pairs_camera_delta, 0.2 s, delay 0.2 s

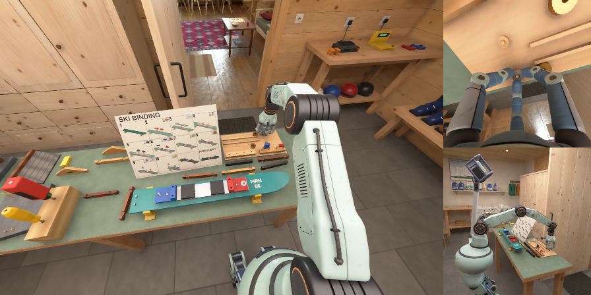R 245 -88 897, 1 62 78, -75 -52 42, 18, tips 0 -16 147, 16 9 146, -14 8 146. Base. Head -9 52. Camera 678, 0 -62 -78

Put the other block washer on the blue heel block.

position x=+0 y=+0 z=+1 grip=-18 thumb thumb_x=+0 thumb_y=+6 thumb_z=-2 index index_x=-7 index_y=-4 index_z=-3 middle middle_x=+5 middle_y=-3 middle_z=-2 | base forward=+0 left=+0 turn_left=+0.0
